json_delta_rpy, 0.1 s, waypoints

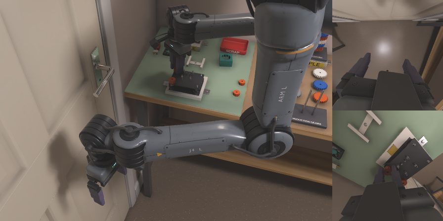R 402 -145 63, 0 0 -100, -89 45 0, 23. L 331 380 71, 0 0 -100, 0 -100 0, 94. Base. Camera -23 729 852, 33 -61 -72, -88 -47 0

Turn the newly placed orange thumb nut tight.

{"right": {"position": {"x": 0.0, "y": -0.6, "z": 0.6}, "rotation": {"roll": 0.0, "pitch": 0.0, "yaw": -16.3}, "grip": 0.20}, "left": {"position": {"x": 0.4, "y": 0.6, "z": -1.2}}, "base": {"forward": 0.3, "left": 0.2, "turn_left": 0.0}}
